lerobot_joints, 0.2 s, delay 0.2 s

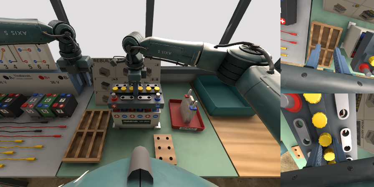R joints 93 7 -90 75 -87 92 -22, 492 21 226, 0 -1 -100, 100 0 0, 26. L joints 121 42 -125 90 -67 77 39, 506 252 256, 0 0 -100, 0 -100 0, 31. Torso joints 433. Base. Head 0 43. Camera 113 1 565, 73 0 -69, 0 -100 0
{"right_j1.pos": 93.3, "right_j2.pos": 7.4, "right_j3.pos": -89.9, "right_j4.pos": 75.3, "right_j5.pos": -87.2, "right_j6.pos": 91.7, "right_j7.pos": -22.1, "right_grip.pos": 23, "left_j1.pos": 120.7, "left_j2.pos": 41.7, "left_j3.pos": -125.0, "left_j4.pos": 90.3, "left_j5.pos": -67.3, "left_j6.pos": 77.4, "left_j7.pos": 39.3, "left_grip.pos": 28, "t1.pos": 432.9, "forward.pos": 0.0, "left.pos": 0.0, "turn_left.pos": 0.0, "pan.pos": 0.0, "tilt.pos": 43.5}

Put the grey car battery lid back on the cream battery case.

{"right_j1.pos": 93.4, "right_j2.pos": 7.5, "right_j3.pos": -90.6, "right_j4.pos": 75.3, "right_j5.pos": -87.1, "right_j6.pos": 90.8, "right_j7.pos": -22.1, "right_grip.pos": 0, "left_j1.pos": 121.0, "left_j2.pos": 41.7, "left_j3.pos": -124.9, "left_j4.pos": 90.5, "left_j5.pos": -67.2, "left_j6.pos": 77.6, "left_j7.pos": 39.3, "left_grip.pos": 28, "t1.pos": 431.0, "forward.pos": -0.1, "left.pos": 0.0, "turn_left.pos": 0.0, "pan.pos": -0.1, "tilt.pos": 43.4}
